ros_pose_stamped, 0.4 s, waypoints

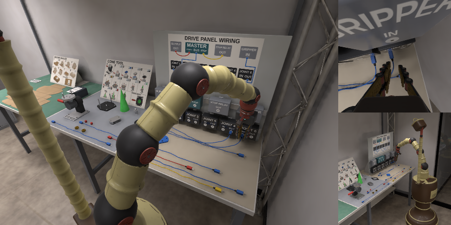R 750 -112 104, 20 1 -98, 4 -100 0, 24. Base. Camera -60 -323 736, 62 58 -54, 67 -74 -3
pose: {position: {x: 0.7503, y: -0.1119, z: 0.1040}, orientation: {x: -0.995, y: -0.022, z: -0.102, w: 0.002}}
gripper: {position: 0.0239}
base: {forward: 0.0000, left: 0.0000, turn_left: 0.000}

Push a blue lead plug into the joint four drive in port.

pose: {position: {x: 0.7325, y: -0.1146, z: 0.1040}, orientation: {x: -0.975, y: 0.199, z: -0.096, w: -0.018}}
base: {forward: 0.0003, left: -0.0002, turn_left: 0.000}
